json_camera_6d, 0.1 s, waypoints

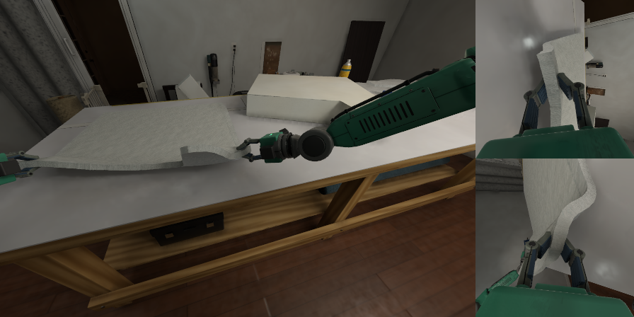R 13 -24 502, -80 6 60, 27 92 27, 8. L -602 11 466, -24 -16 96, -12 -97 -20, 10. Base. Camera 375, 0 -79 -61
{"right": {"position": [0.013, -0.024, 0.502], "rotation": [0.542, -0.380, 0.749, 0.271, 0.923, 0.273], "gripper": 0.008}, "left": {"position": [-0.602, 0.011, 0.466], "rotation": [-0.962, 0.167, -0.216, -0.124, -0.972, -0.199], "gripper": 0.010}, "base": [0.000, 0.000, 0.000]}

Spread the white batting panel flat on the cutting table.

{"right": {"position": [0.017, 0.009, 0.522], "rotation": [0.512, -0.463, 0.724, 0.362, 0.880, 0.307], "gripper": 0.000}, "left": {"position": [-0.599, 0.041, 0.481], "rotation": [-0.963, 0.169, -0.211, -0.126, -0.972, -0.200], "gripper": 0.000}, "base": [0.000, 0.001, 0.000]}
